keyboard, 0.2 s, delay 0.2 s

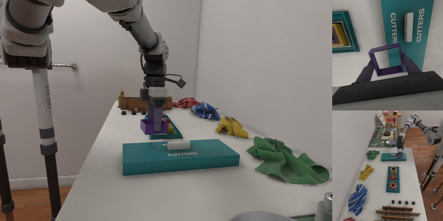R -33 172 597, 0 100 0, 33 0 -95, 72. Base. Camera 272, 1 21 98, 100 -4 0

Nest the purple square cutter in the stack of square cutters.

> d9 w44 e2 x3
